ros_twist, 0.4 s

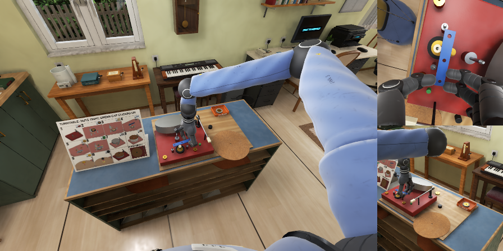R 696 -79 957, 0 0 -100, 93 38 0, 16, tips 0 -20 158, 15 21 160, -15 17 160. Base. Head -7 46. Camera 138 -15 1676, 69 -8 -72, -12 -99 0

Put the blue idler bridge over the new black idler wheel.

twist: {linear: {x: -0.006, y: 0.004, z: 0.003}, angular: {x: 0.02, y: -0.02, z: -0.02}}
gripper: {position: 0.001}
thumb: {thumb_x: 0.000, thumb_y: 0.000, thumb_z: 0.000}
index: {index_x: 0.000, index_y: 0.000, index_z: 0.000}
middle: {middle_x: 0.000, middle_y: 0.000, middle_z: 0.000}
cmd_vel: {linear: {x: 0.000, y: 0.000}, angular: {z: 0.000}}
head: {pan: 0.00, tilt: 0.00}
